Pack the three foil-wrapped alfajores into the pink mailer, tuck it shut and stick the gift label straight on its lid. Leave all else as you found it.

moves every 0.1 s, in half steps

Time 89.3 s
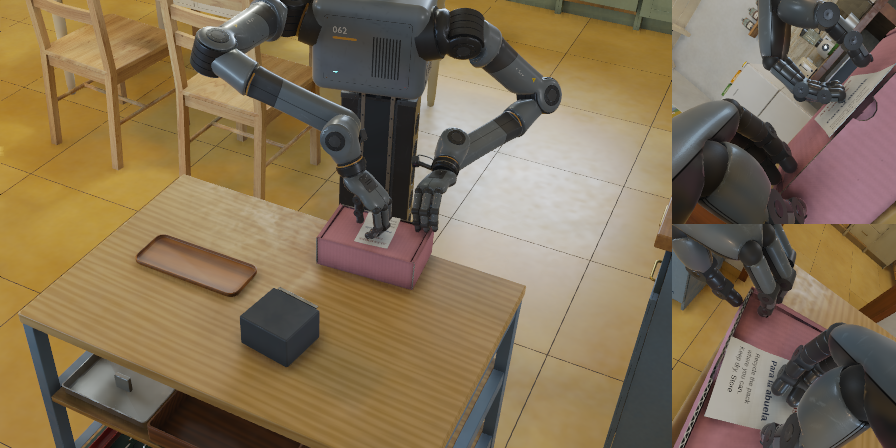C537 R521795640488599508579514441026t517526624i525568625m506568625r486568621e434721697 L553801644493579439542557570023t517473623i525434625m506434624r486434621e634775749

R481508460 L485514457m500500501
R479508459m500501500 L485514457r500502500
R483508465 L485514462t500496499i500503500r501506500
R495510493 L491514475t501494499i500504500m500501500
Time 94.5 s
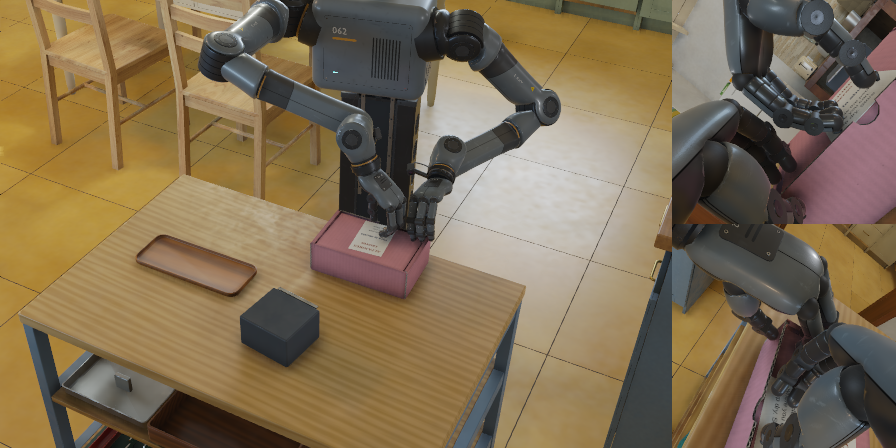C537 R529796643488599509579515440025t517526624i525567624m506567625r486568621e438722695 L550801636494579439542557571023t516473623i525433624m506434624r486440621e632778740

hold
hold
R480478503t500497500i501510501m500508501r500503500 L520486502504502500500r500499500
R457450511502502501500t500492500i502517501m500515501r499508500 L543458505506506501500t501501500i500499500m500496500r499494501
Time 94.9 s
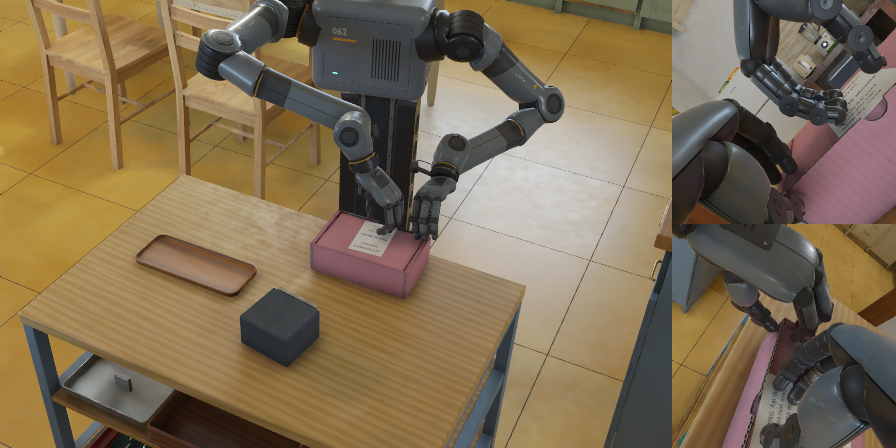C537 R526793643488599509579515440033t517524624i526575626m506572626r485570621e437721695 L554799636493580441542556571018t517470623i525437624m506434624r486439621e634776740

R437448518t500487500i501513499m500514499r499511500 L557444493508512507500t500513501i501487501m500487500r499485501
R423464528502502501500t500486500m500511499r499512500e440468547 L563448478510516510500t500521501i502480501m500484500r498482500e559398489
R413474529502504501500i500502499m500505499r499510500e438470555 L565450465512518511500t500518500i502483500m500486500e554388482
R413478525502504501500 L565456461512518511500i501491500r499489499e541390484
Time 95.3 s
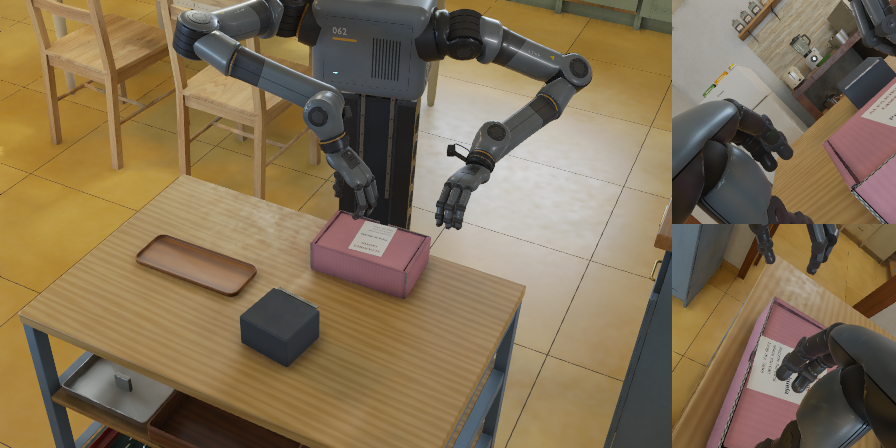C537 R511785648488599509577515439058t517511624i527585624m506585625r484582621e423714705 L566788632481583448547554570053t517488624i527418625m506419624r485422621e647754739

R412480522 L566458459513516514500e529394484
R413478525502502501500 L563458462511516513500
R414478528502504501500 L538472477
R414478528502504501500 L510490494502502501500
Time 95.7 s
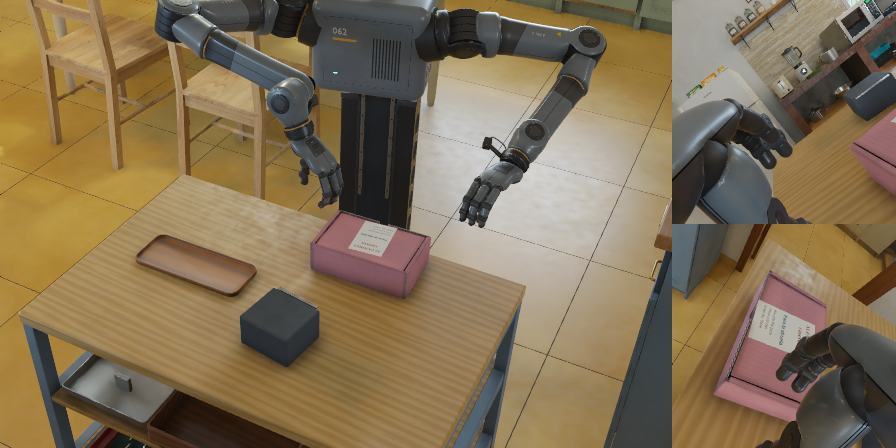C537 R490780654488599510576516436059t517509624i527585624m506585624r484585621e412710720 L577780625469585457550553569060t517492623i527415625m506415624r484415621e651735736

R412478527502504501500
R418478523
R451488514
hold
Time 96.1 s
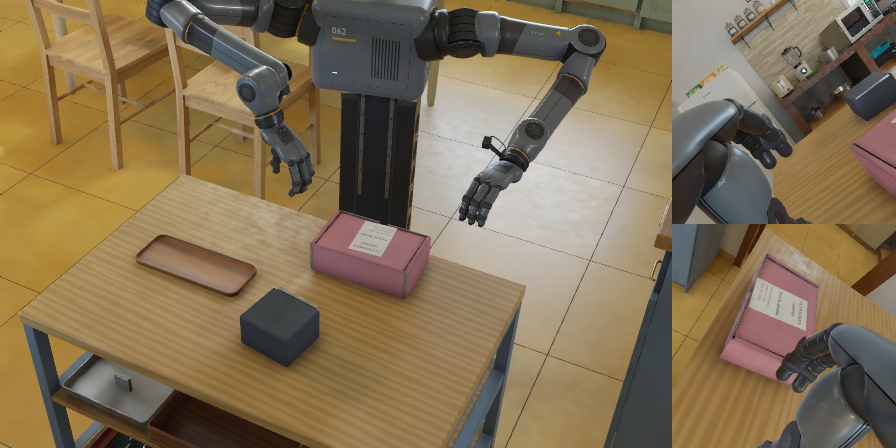C537 R476776658488599510575516435059t517509624i527585624m506585624r484585621e405708734 L577780626469585457550553569060t517492623i527415625m506415624r484415621e651734735

R501500498
hold
hold
hold
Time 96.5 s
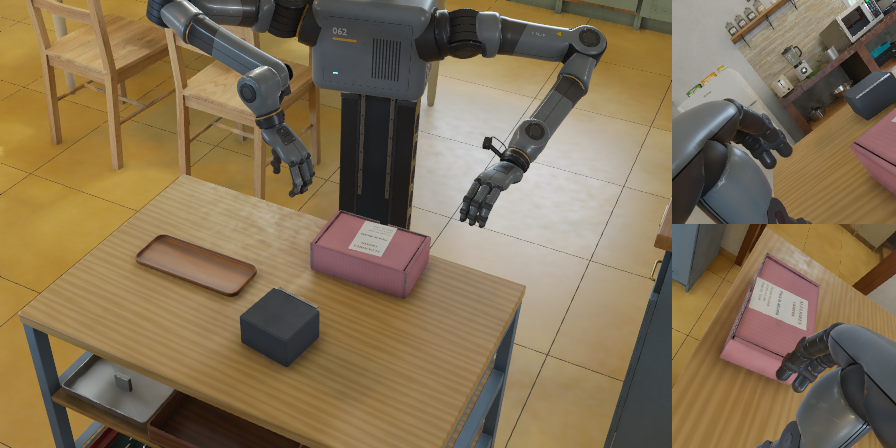C537 R476776657488599511575516436059t517509624i527585624m506585624r484585621e405708733 L577780625469585457550553569060t517492623i527415625m506415624r484415621e651734735

R499500502 L498498503
R497500501 L500498504
L500498504
R500500500
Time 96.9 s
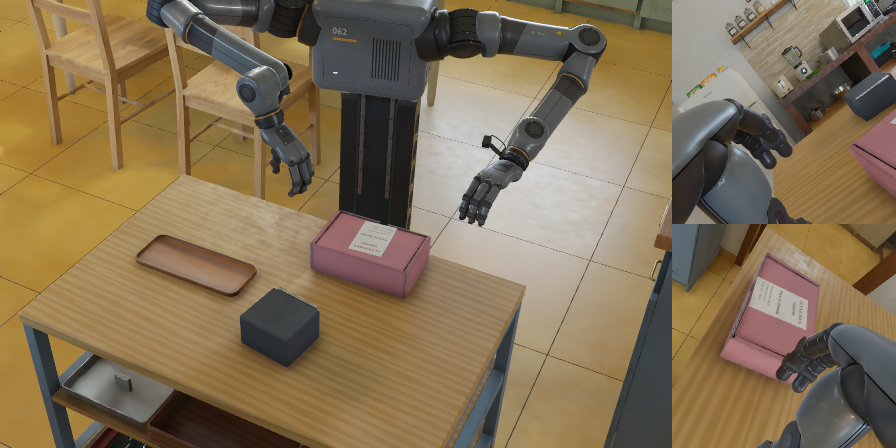C537 R476776657488599511575516435059t517509624i527585624m506585624r484585621e405708734 L577779626469585457550553569060t517492623i527415625m506415624r484415621e651734736

hold
hold
hold
hold
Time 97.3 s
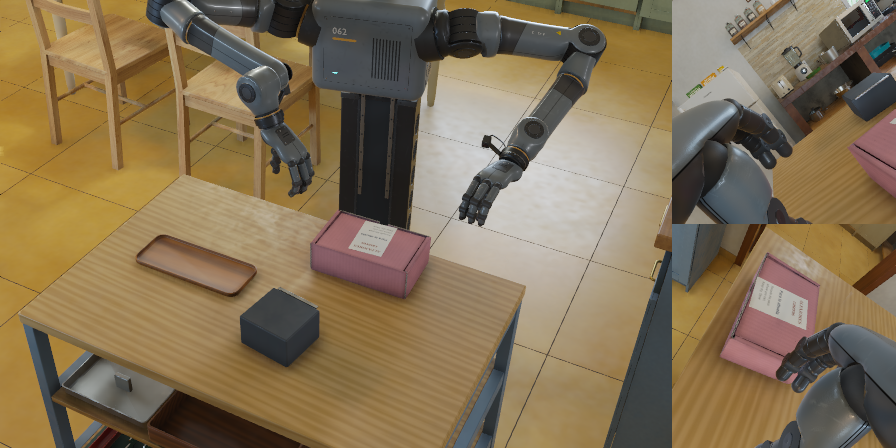C537 R476776657488599511575516435059t517509624i527585624m506585624r484585621e405708734 L577779626469585457550553569060t517492623i527415625m506415624r484415621e651734736

hold
hold
hold
hold
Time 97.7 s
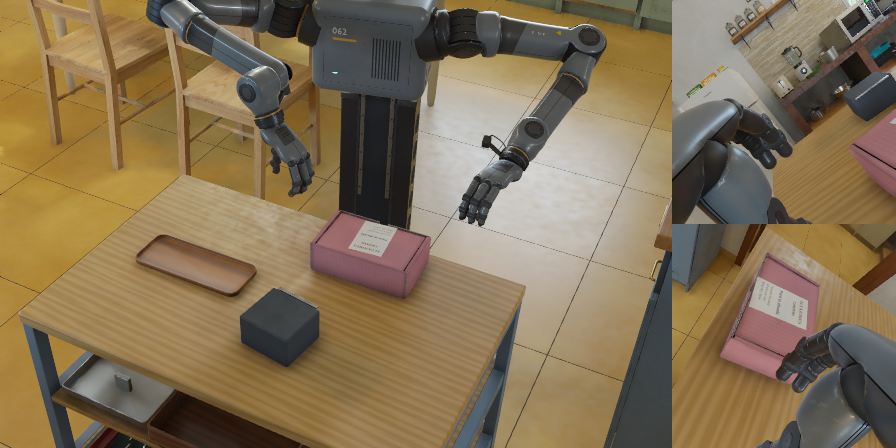C537 R476776657488599511575516435059t517509624i527585624m506585624r484585621e405708734 L577779626469585457550553569060t517492623i527415625m506415624r484415621e651734736

done
